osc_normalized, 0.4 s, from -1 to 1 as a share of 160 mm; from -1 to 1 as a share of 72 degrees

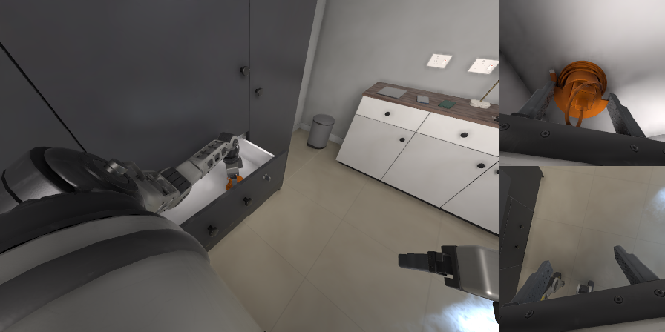R 376 -97 319, 37 17 -91, 42 -91 0, 94. L 441 488 47, 2 -6 -100, 57 82 -3, 78. Base. Head 44 42. Camera 100 58 624, 53 52 -67, 70 -72 0

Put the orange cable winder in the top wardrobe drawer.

[0.000, 0.000, 0.000, 0.000, 0.000, 0.000, -0.71, 0.000, 0.014, -0.003, 0.000, 0.000, 0.224, -0.24, 0.000, 0.000, 0.000, 0.000, 0.000]
